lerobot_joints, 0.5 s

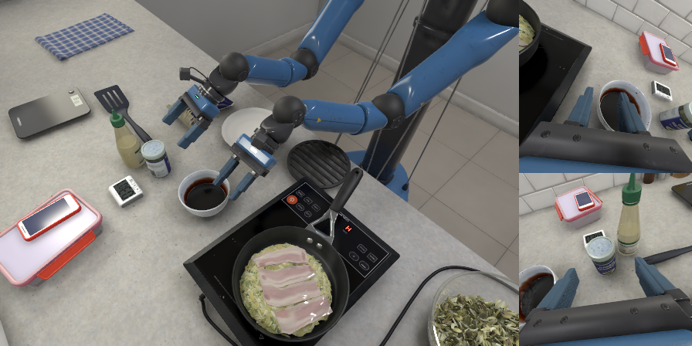R joints -6 43 77 -13 -66 -166, 826 -188 113, 81 -12 -58, -15 -99 0, 94. L joints -17 46 68 -18 -60 -147, 831 42 106, 84 1 -54, 14 -97 19, 41. Torso joints 598. Camera 1065 427 713, -41 -48 -78, -76 65 1
{"right_j1.pos": -5.6, "right_j2.pos": 43.0, "right_j3.pos": 76.7, "right_j4.pos": -12.8, "right_j5.pos": -66.2, "right_j6.pos": -166.4, "right_grip.pos": 100, "left_j1.pos": -17.4, "left_j2.pos": 45.9, "left_j3.pos": 68.3, "left_j4.pos": -17.7, "left_j5.pos": -59.6, "left_j6.pos": -147.3, "left_grip.pos": 44, "t1.pos": 597.7}

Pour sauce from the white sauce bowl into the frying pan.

{"right_j1.pos": -5.6, "right_j2.pos": 43.0, "right_j3.pos": 76.6, "right_j4.pos": -12.8, "right_j5.pos": -66.2, "right_j6.pos": -166.4, "right_grip.pos": 100, "left_j1.pos": -17.1, "left_j2.pos": 47.7, "left_j3.pos": 61.2, "left_j4.pos": -18.4, "left_j5.pos": -54.5, "left_j6.pos": -145.7, "left_grip.pos": 44, "t1.pos": 597.7}
